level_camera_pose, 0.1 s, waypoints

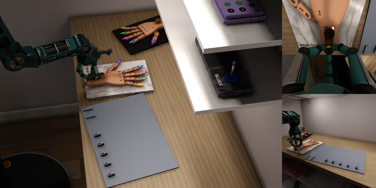R -219 1324 1398, 0 100 -1, -32 -1 -95, 22, tips 0 -19 153, 16 9 153, -17 10 153. Base. Camera 1389, 0 72 70, 100 0 0
R445831599500600499468499405022t500500500i500500500m500500500 B500500500

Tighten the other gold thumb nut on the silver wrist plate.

R445830599500600499520499402026t500497499i502501499m497502499
